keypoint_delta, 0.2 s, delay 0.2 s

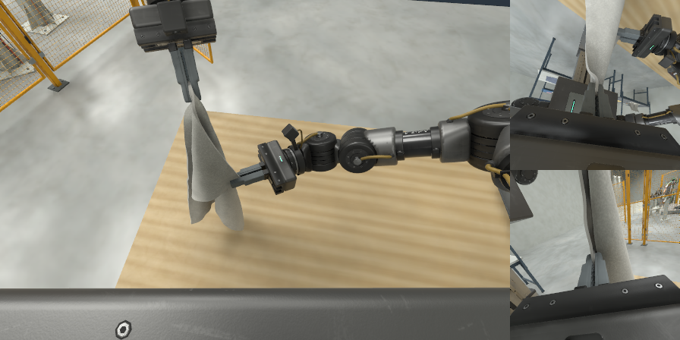R -43 473 269, -94 3 -35, -35 -1 94, 3. L -99 269 309, 18 71 -68, 97 0 26, 3. Base. Head 0 58. Camera 821, 0 85 53, 100 0 0

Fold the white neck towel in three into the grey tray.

R500500500498500504502500496 L500500500496500498505500501 B500500500
